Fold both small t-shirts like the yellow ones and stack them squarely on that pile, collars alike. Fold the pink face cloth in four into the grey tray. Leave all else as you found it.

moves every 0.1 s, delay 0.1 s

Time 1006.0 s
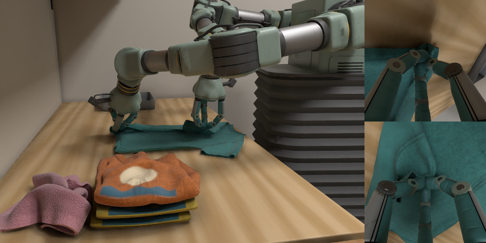C513 R516559491493597522513523403001t500491644i507504643m492504643e521478544 L452560496473580553421450535000t500502647i511504647m506493642e525504423

Lt500500498i491496497m492506503
Lt500504500i493494499m488506505
Lt500505502i495491501m487507506
Lt500503501m488506505
Lt500505502i495489501m486504506
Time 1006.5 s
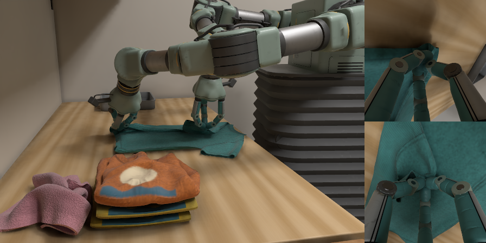C513 R516559491493597522513523403001t500491644i507504643m492504643e521478544 L452560496473580553421450535003t500498644i509510645m511493639e526504423

Lt500507503i497488502m484503508
hold
hold
Li494492500
hold
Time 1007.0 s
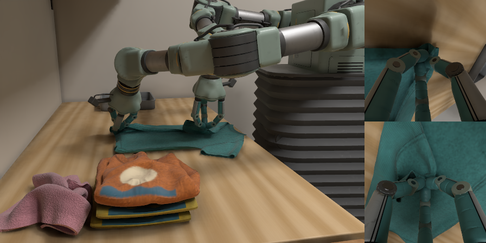C513 R516559491493597522513523403001t500491643i507504643m492504643e521477544 L452560496473580553421450535001t500504647i512504648m505494642e525504423

Lt500501500m490502504
Lt500500499i492496498m492503502
Lt500498498i490497497m495504501
hold
Lm495503501
hold
L502498500t500499499i491497497
L502498498499500500500
L502499496498501499500
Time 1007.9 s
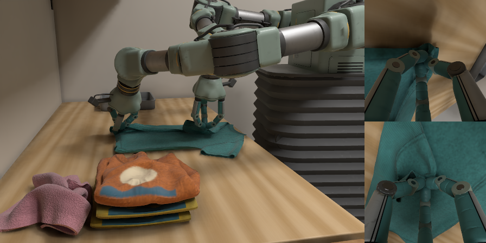C513 R516559491493597522513523403001t500491643i507504643m492504643e521477544 L452560496473580553421450535000t500504646i512503647m503493642e526504423

L502499495497501499500i492497497m495502502
L502499496497500498500
L502499497497500499500i492496498
L501499498496500499500t500500499i494498498m495500502
L502499499495500499500t500504500i497497499m492499503
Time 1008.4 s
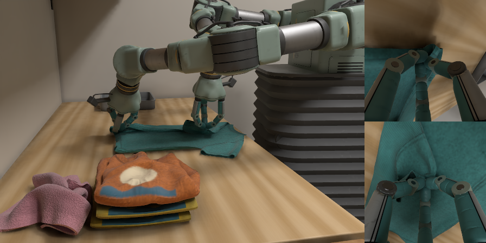C513 R516559491493597522513523403001t500491643i507504643m492504643e521477544 L453561493474583550420452538000t500504646i512503647m503493642e525503423

L502499500494500498500t500509501i502494500m487496504
L502499501494499498500t500511501i504492500m487495504
L501498501494499498500t500510501i505492500m489497502
L501499500494499498500i503494500m493500501
L501499500494500498500t500504501i502495501m494500501
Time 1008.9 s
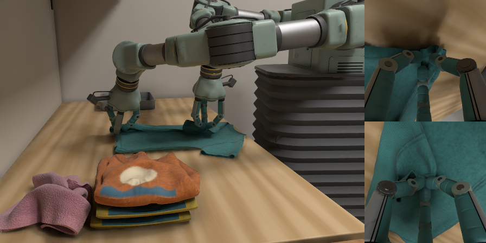C513 R516559491493597522513523403001t500491643i507504643m492504643e521477544 L453561493476587543419458541016t500516646i515495647m489489646e524500426

L501499501494500499500t500502500i501497500m497500500
L501499501493500499500t500503500i502498500m496499500
L502499501493499499500t500502500m498500500
L502499501493499498500t500503500i503498500m496499501
L501499501493500498500
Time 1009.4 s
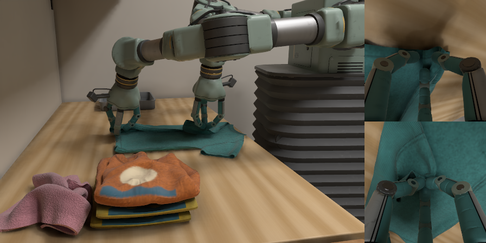C513 R516559491493597522513523403001t500491643i507504643m492504643e521477544 L453561492478591535418463544024t500520647i518491647m484489646e522497429

L501499499493500498500t500502500i502498500m497499500
L501498497493500498500m498500500
L503498495493499498500t500501500
L503497491492499499500
L504499487492499499500t500501500
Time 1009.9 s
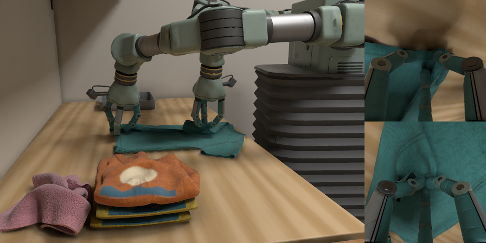C513 R516559491493597522513523403001t500491643i507504643m492504643e521477544 L453561491480595525417470547029t500523647i520489647m481489646e520494434

L504498484492499499500
L504498485492499498500t500501500i501499500m499499500
L504498487492500498500
L505498491493500499500
L505495495496499500500
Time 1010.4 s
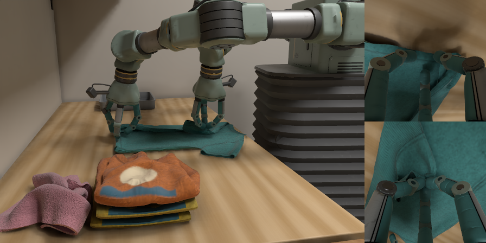C513 R516559491493597522513523403001t500491643i507504643m492504643e521477544 L454562484482597513416478549031t500524647i521488647m480488646e520490434

L505491498
L505486499
L505481499500498500500
L506477500
L506473500500498501500
